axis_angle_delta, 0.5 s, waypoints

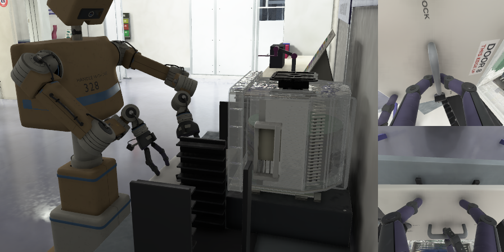R 353 -27 894, 51 0 -86, 0 100 0, 76, tips 0 -46 146, 0 46 147. L 475 -7 928, 35 -43 -83, 92 1 39, 0, tips 0 1 143, 0 -7 146. Base. Camera 885 -1255 1455, -31 91 -29, 95 32 -2

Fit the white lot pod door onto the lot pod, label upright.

right position: 0.7 -0.1 1.0; rotation: -0.02 -1.00 0.00 7.5; gripper: 7.6; thumb: 0.0 0.0 0.0; index: 0.0 0.0 0.0
left position: -0.7 -0.2 4.1; rotation: 0.01 -1.00 0.00 9.9; thumb: 0.0 -1.9 -1.2; index: 0.0 3.6 -2.5
base: 0.0 0.0 0.0
